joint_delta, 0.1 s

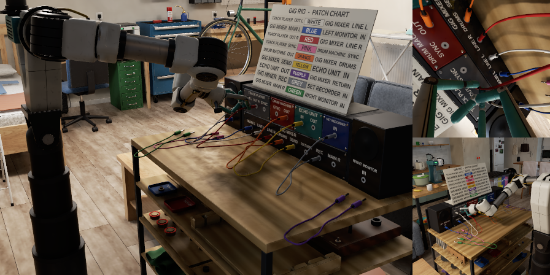R joints 82 24 -118 101 6 -72 -2, 732 -10 117, 89 -1 -46, -20 90 -39, 27, tips 0 -10 181, -37 -22 123, -3 4 175. Torso joints 422. Base. Camera -212 -1421 569, 45 84 -31, 88 -48 -2

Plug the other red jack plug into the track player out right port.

R501497502484505514495485t500503499i500500500m503495498 B500500500
